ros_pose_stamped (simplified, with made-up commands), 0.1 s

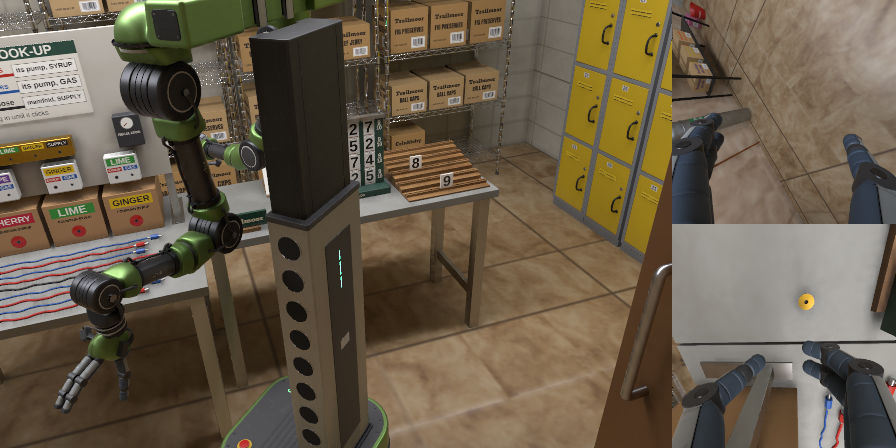R 656 -371 860, 12 -2 -99, -75 66 -10, 40, tips 0 -29 146, 12 28 147, -12 28 147. L 85 562 919, 1 59 -81, -1 -81 -59, 126, tips 0 75 145, 12 -74 147, -12 -74 147. Base. Camera -787 988 1760, 46 -74 -49, -86 -50 -6
right_pose: {position: {x: 0.6558, y: -0.3705, z: 0.8605}, orientation: {x: -0.414, y: 0.908, z: -0.032, w: 0.051}}
right_gripper: {position: 0.0398}
right_thumb: {thumb_x: 0.0000, thumb_y: -0.0291, thumb_z: 0.1456}
right_index: {index_x: 0.0115, index_y: 0.0281, index_z: 0.1468}
right_middle: {middle_x: -0.0115, middle_y: 0.0275, middle_z: 0.1466}
left_pose: {position: {x: 0.0851, y: 0.5624, z: 0.9193}, orientation: {x: -0.951, y: 0.009, z: -0.004, w: 0.309}}
left_gripper: {position: 0.1261}
left_thumb: {thumb_x: 0.0000, thumb_y: 0.0752, thumb_z: 0.1454}
left_index: {index_x: 0.0115, index_y: -0.0741, index_z: 0.1465}
left_middle: {middle_x: -0.0115, middle_y: -0.0741, middle_z: 0.1465}
base: {forward: 0.0000, left: 0.0000, turn_left: 0.000}

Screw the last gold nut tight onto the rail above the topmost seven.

right_pose: {position: {x: 0.6467, y: -0.3728, z: 0.8549}, orientation: {x: -0.412, y: 0.910, z: -0.028, w: 0.044}}
right_gripper: {position: 0.0400}
right_thumb: {thumb_x: 0.0000, thumb_y: -0.0290, thumb_z: 0.1457}
right_index: {index_x: 0.0115, index_y: 0.0286, index_z: 0.1467}
right_middle: {middle_x: -0.0115, middle_y: 0.0274, middle_z: 0.1467}
left_pose: {position: {x: 0.0846, y: 0.5617, z: 0.9197}, orientation: {x: -0.951, y: 0.010, z: -0.004, w: 0.310}}
base: {forward: 0.0006, left: -0.0001, turn_left: 0.000}
